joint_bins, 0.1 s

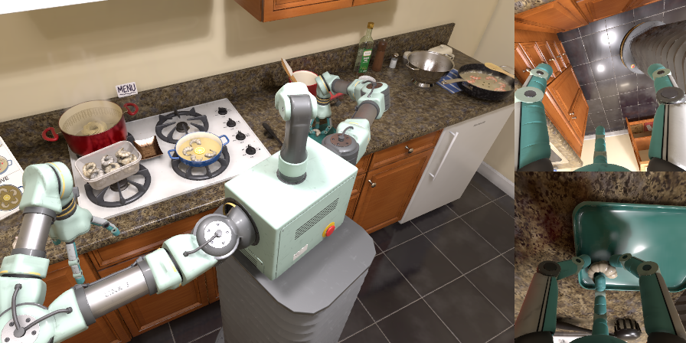R joints 87 76 -106 70 -109 85 12, 420 -626 932, 0 0 -100, -73 69 0, 33, tips 0 -25 146, 21 12 147, -21 12 147. L joints 116 87 -89 126 -129 144 -105, 298 430 1159, 0 0 -100, 0 -100 0, 142, tips 0 82 147, 71 -41 147, -71 -41 147. Torso joints 442. Base. Camera -360 464 1930, 53 -49 -69, -67 -74 2

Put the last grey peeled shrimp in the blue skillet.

128 128 128 128 128 128 128 60 128 128 128 128 128 128 128 128 128 128 128 128 128 128 128 128 255 128 128 128 128 128 128 128 128 128 128 128 128 128
